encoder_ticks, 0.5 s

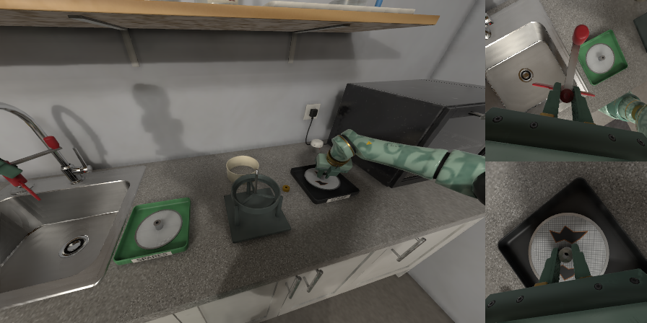R joints 90 66 -95 85 -130 75 29, 569 -479 42, 36 -15 -92, -42 -91 -1, 20. L joints 117 64 -87 89 -113 114 -52, 515 368 282, 24 -23 -94, -68 -74 1, 19. Torso joints 338. Base. Head -15 35. Camera 151 -22 481, 79 -20 -58, -25 -97 0
3077,2794,973,3011,571,2896,2380,20,3384,2779,1062,3061,763,3343,1457,19,338,0,0,2048,1882,2451

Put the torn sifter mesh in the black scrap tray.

3048,2788,974,3000,572,2863,2395,1,3384,2778,1062,3061,763,3343,1458,0,338,0,0,2048,1882,2451
